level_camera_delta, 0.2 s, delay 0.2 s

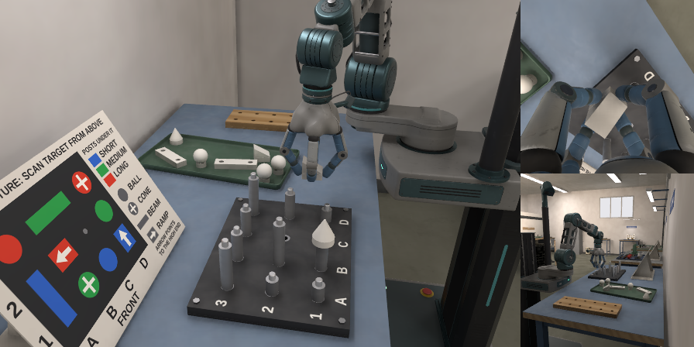R 113 453 865, 0 100 1, -16 1 -99, 28, tips 0 -23 157, 29 0 157, 0 24 157, -28 0 157. Base. Camera 571, 0 47 88, 100 0 0

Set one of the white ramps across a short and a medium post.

R529526447500503500485t500512495i481500492m500483492r519500492 B500500500
